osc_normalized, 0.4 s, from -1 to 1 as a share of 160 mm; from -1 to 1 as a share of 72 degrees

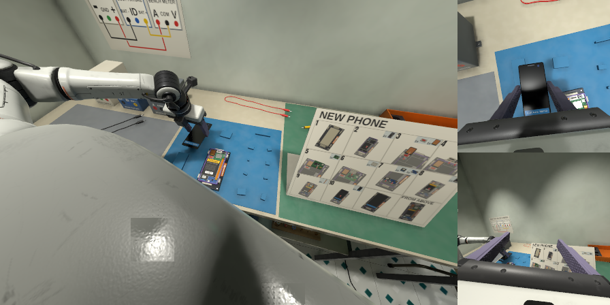R 314 -279 470, 69 72 -7, 67 -67 -31, 128. L 426 409 64, 32 9 -94, 27 -96 0, 71. Base. Head 35 53. Camera 130 42 524, 49 34 -80, 58 -82 0

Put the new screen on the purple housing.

[0.000, 0.000, 0.000, 0.000, 0.000, 0.000, -1.00, -0.281, -0.548, -0.002, 0.001, 0.001, 0.045, -0.04, 0.000, 0.000, 0.000, 0.000, 0.000]
